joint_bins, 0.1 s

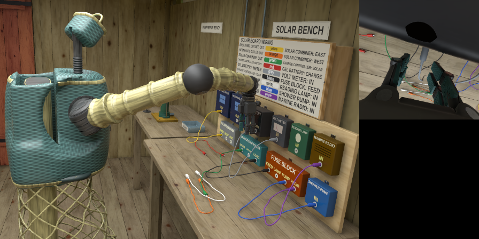R joints 123 39 56 87 114 78 -138, 847 -265 258, 6 0 -100, -7 -100 0, 54. Torso joints 654. Base. Camera -95 -1675 726, 36 90 -26, 93 -36 5

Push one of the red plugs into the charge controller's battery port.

130 131 128 134 127 128 131 123 128 128 128 128
